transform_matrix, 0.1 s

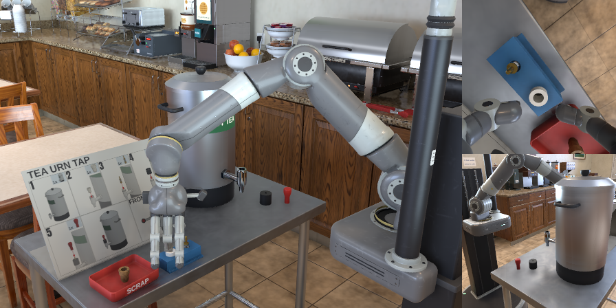R 457 454 70, 0 0 -100, -82 57 0, 39, tips 0 -32 157, 30 124 157, 0 30 160, -30 124 157. Camera -553 1044 759, 73 -58 -35, -62 -78 0
matrix: -0.569 -0.822 0.000 0.457 -0.822 0.569 0.000 0.454 0.000 0.000 -1.000 0.070; gripper: 0.039; thumb: 0.000 -0.032 0.157; index: 0.030 0.124 0.157; middle: 0.000 0.030 0.160; ring: -0.030 0.124 0.157

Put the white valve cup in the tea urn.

matrix: -0.561 -0.828 -0.001 0.457 -0.828 0.561 -0.001 0.455 0.001 0.001 -1.000 0.051
